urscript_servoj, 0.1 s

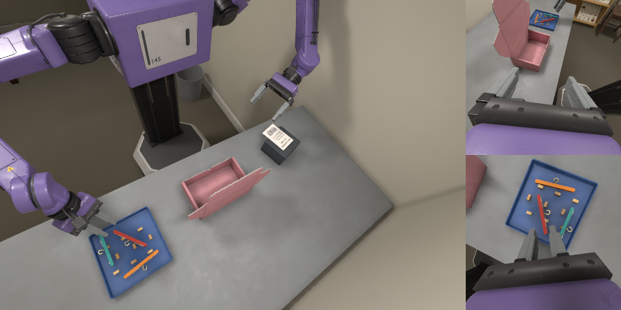R joints 109 98 57 111 76 58 -34, 475 -433 86, 43 24 -87, 49 -87 0, 26. L joints 158 39 0 120 40 -50 72, 451 171 229, 12 -81 -58, -99 -10 -7, 94. Torso joints 708. Base. Camera 720 -294 777, -29 41 -87, 60 78 16
servoj([1.9031, 1.7044, 0.9931, 1.9339, 1.3291, 1.0072, -0.5997]) # right
rq_move(184) # right
servoj([2.7658, 0.6836, 0.0060, 2.0899, 0.7064, -0.8796, 1.2491]) # left
rq_move(0) # left
set_torso([0.708])
set_base([0.000, 0.000, 0.0000])

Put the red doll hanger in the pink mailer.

servoj([1.9003, 1.7041, 0.9847, 1.9326, 1.3295, 0.9925, -0.5958]) # right
servoj([2.7738, 0.6568, 0.0109, 2.0122, 0.8114, -0.7470, 1.3803]) # left
set_base([0.000, 0.000, 0.0005])
